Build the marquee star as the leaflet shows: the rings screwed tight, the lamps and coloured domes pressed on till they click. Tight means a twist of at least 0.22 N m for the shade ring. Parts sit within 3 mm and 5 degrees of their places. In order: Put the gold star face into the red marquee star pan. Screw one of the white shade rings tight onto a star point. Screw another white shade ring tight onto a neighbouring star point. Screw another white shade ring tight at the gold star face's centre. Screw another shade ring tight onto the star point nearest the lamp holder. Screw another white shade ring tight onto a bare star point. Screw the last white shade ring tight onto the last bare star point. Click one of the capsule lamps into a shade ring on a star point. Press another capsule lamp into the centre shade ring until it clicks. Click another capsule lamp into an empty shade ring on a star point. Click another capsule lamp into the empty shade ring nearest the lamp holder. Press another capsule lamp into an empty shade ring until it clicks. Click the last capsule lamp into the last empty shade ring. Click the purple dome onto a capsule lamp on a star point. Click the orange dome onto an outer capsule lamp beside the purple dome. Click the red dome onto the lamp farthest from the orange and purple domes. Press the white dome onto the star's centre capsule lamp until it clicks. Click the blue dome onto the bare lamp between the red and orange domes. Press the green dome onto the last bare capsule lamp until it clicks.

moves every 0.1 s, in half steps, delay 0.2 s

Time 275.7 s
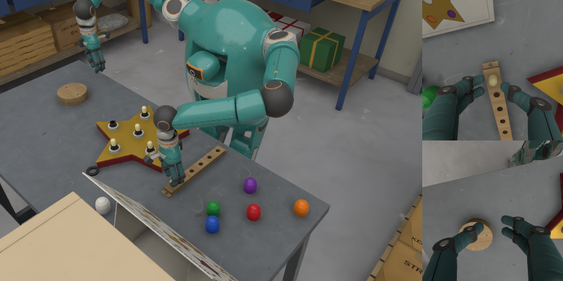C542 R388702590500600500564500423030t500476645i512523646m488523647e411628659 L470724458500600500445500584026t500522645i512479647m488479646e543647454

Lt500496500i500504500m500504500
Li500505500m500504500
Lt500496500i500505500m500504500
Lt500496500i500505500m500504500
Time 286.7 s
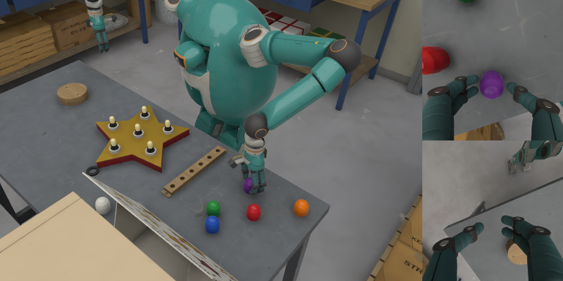C542 R386702631500600500547500412030t500476645i512523646m488523647e422628694 L533731457500600500464500593048t500533645i512468647m488468647e590630480

L500500500t500495500i500505500m500505500
Lt500495500i500505500m500505500
Lt500501500i500505500m500501500
L500496500t500489497i500508498m500508498
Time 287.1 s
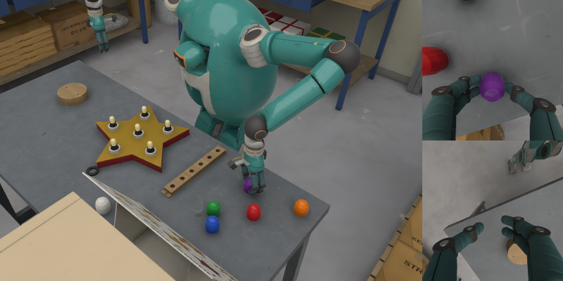C542 R386702632500600500547500412030t500476645i512523646m488523647e422628694 L533732457500600500463500593037t500528646i512473647m488473647e590630479

L500472500t500478492i500516495m500517495
L497444504t500469486i500522491m500523491
L484416514t500471487
L468404530t500471487i500523492m500525491
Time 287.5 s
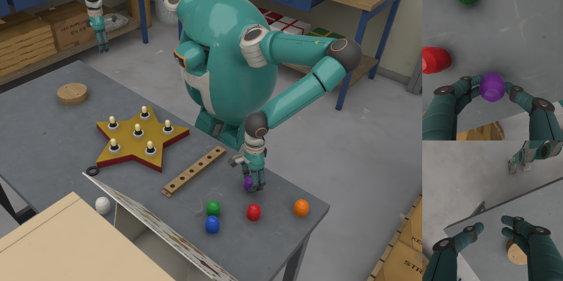C542 R386702631500600500547500412030t500476645i512523646m488523647e422628694 L533728457500600500463500593034t500526645i512476647m488475647e591629480

L445420551t500471488
L425444567
L413468577
L411484581
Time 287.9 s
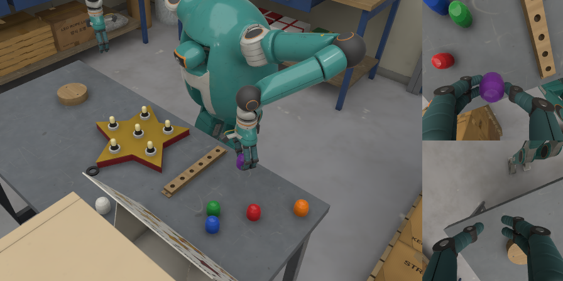C542 R386702632500600500547500412030t500476645i512523646m488523647e422628694 L524710466500600500463500593033t500525645i512476646m488475646e594627484

L411494581
L409498581500500500500e395516438
L408500583e379512442
L408498583e367508454
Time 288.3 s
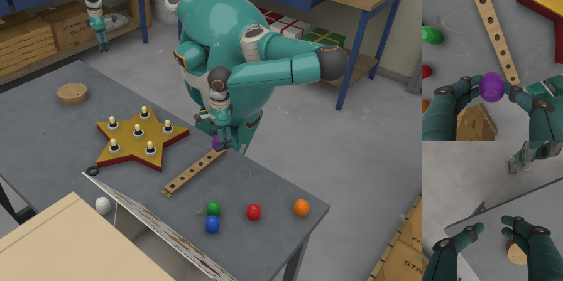C542 R386702631500600500547500412030t500476645i512523646m488523647e422628694 L505707483500600500463500593032t500525645i512476646m488475646e580630472

L411500581e361512466
L409498581e355508481
L410500583e353508495
L408498583500500502500e355506511
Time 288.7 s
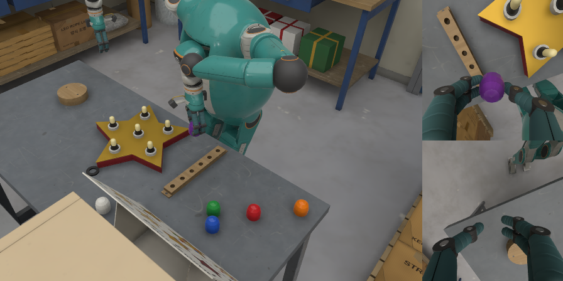C542 R386702632500600500547500412030t500476645i512523646m488523647e422628694 L486706501500600500463500593032t500525645i512476646m488475646e552633462

L408498583e361506526
L410500583e368506537
L410500583e377506548
L408502583e384508557
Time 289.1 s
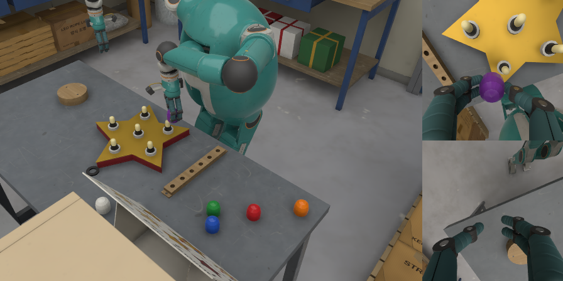C542 R386702631500600500547500412030t500476645i512523646m488523647e422628694 L466706519500600500463500593033t500525645i512476646m488475646e520634464

L408502583e392508567
L415508582e404510570
L435514564
L459518539
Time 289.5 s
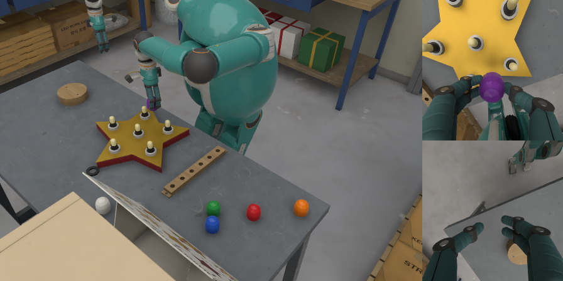C542 R386702631500600500547500412030t500476645i512523646m488523647e422628694 L447707537500600500463500593033t500525645i512476646m488475646e494636476

L480514517
hold
hold
hold
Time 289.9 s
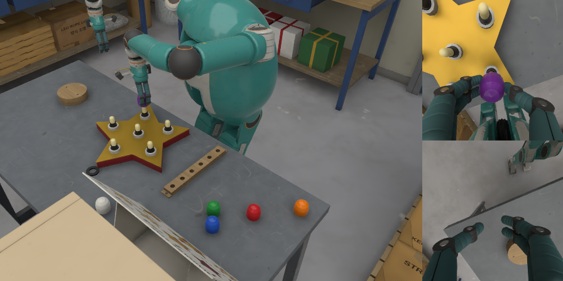C542 R386702631500600500547500412030t500476645i512523646m488523647e422629694 L439709545500600500463500593033t500525645i512476646m488475646e483638485

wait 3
L500500498
L501504496498500498500
L501518496
L500532498
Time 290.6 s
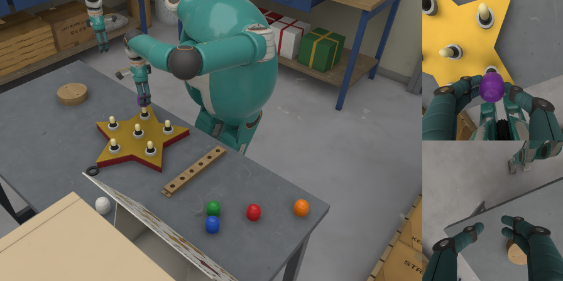C542 R386702631500600500547500412030t500476645i512523646m488523647e422628694 L439709545500600500463500593033t500525645i512476646m488475646e483638485

L500534500
L500530500
L500524500
L500520500
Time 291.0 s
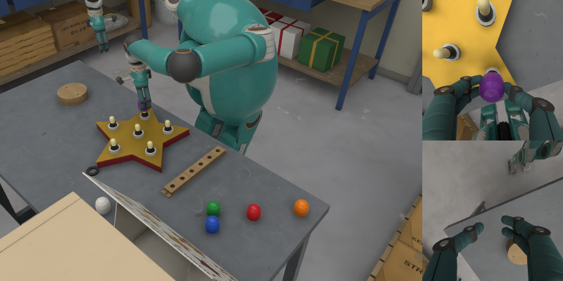C542 R386702631500600500547500412030t500476645i512523646m488523647e422628694 L439715544501600499463501593033t500525645i512476646m488475646e482641485

L500520500
L500522500
L500522500
L500522500
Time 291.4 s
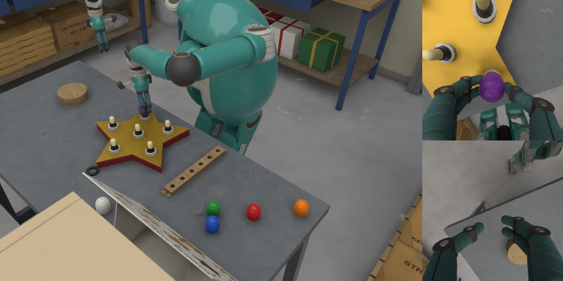C542 R386702631500600500547500412030t500476645i512523646m488523647e422628694 L439720544501600499463501593033t500525645i512476646m488475646e482644486

L500524498
hold
hold
L500520498500500500500
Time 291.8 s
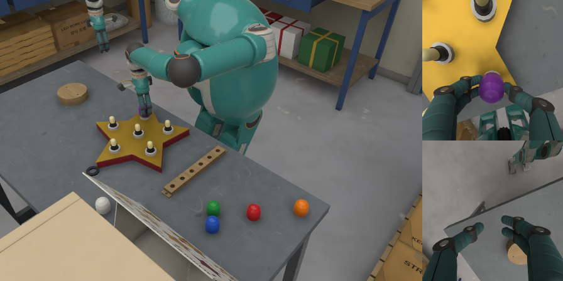C542 R386702632500600500547500412030t500476645i512523646m488523647e422629694 L439721544500600499463501593032t500525644i512476646m488474646e482645486

hold
hold
L500510498t500485495i500512497m500513497
L500502498t500499500i500501500m500501500
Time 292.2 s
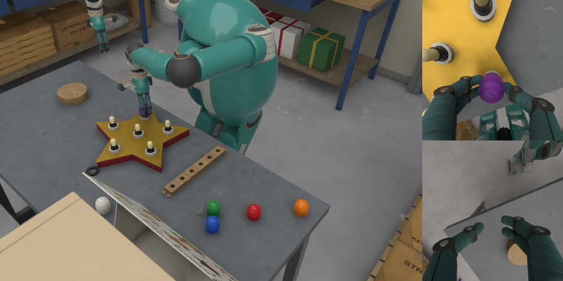C542 R386703632500600500547500412030t500476645i512523646m488523647e422629694 L439721544500600499464501593032t500524644i512476646m488474646e482645486

L500502498t500501500i500499500m500499500
L500498500t500502500i500498500m500497500
L500478500t500503500i500497500m500497500
L500452500t500500499i500499500m500500499
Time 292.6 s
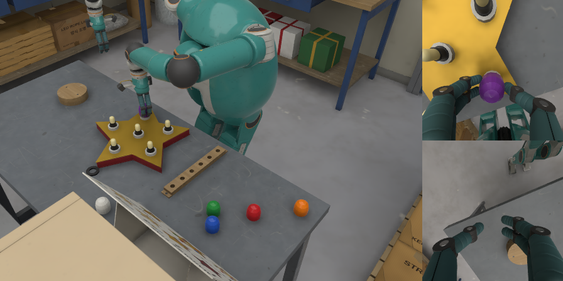C542 R386702631500600500547500412030t500476645i512523646m488523647e422629694 L439721544500600499464501593036t500527645i512474647m488473647e482645485

L500428500t500508500i500491500m500493500
L505420495
L523424475502498500500t500508501
L547438450
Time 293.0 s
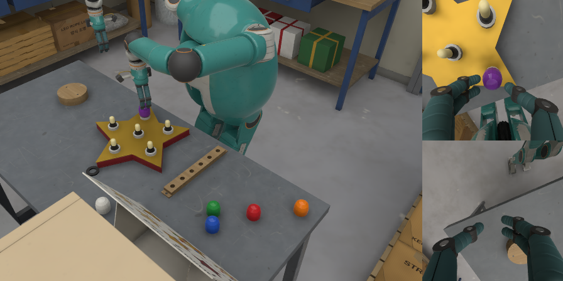C542 R386702631500600500547500412030t500476645i512523646m488523647e422628694 L439710544500600499463501593045t500531644i512470647m488469646e483640485

L568466428500496498500e582472440
L582490416500494498500m500499500e599484436
L586500410500494498500
L587500408500496498500
